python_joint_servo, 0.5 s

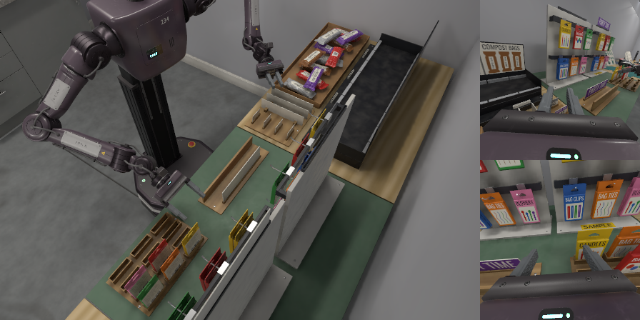R joints -2 60 -24 110 -1 -23 -121, 583 -283 131, 89 17 -42, 19 -98 -1, 90. L joints -18 95 -51 114 58 18 -110, 433 325 179, 86 -50 -6, -50 -87 0, 26. Torso joints 757. Base. Camera 1084 -567 1153, -41 42 -81, 72 69 0
right.servo_j([-0.030, 1.051, -0.418, 1.924, -0.024, -0.400, -2.111])
right.gripper.move(0.090)
left.servo_j([-0.319, 1.653, -0.884, 1.988, 1.020, 0.309, -1.922])
left.gripper.move(0.026)
torso.move(0.757)
base.move(0.000, 0.000, 0.000)

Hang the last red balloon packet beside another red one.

right.servo_j([-0.257, 1.309, -0.279, 1.701, 0.058, -0.014, -1.913])
left.servo_j([-0.319, 1.652, -0.883, 1.988, 1.018, 0.307, -1.922])
